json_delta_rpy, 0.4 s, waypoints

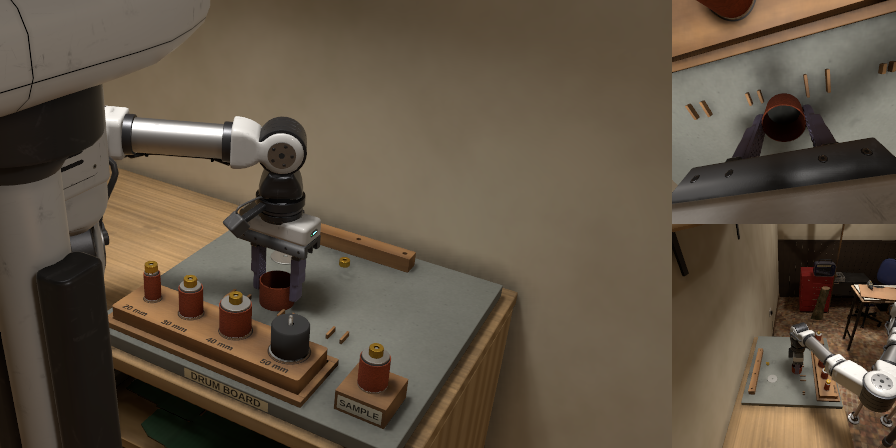R 662 -4 852, 0 0 -100, 1 100 0, 52. Base. Camera -163 -486 1455, 80 38 -46, 46 -89 7

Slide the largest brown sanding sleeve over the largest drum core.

{"arm": {"position": {"x": -1.0, "y": -0.1, "z": 26.7}, "rotation": {"roll": 0.1, "pitch": 0.1, "yaw": 0.0}}, "base": {"forward": -0.2, "left": -0.1, "turn_left": 0.0}}
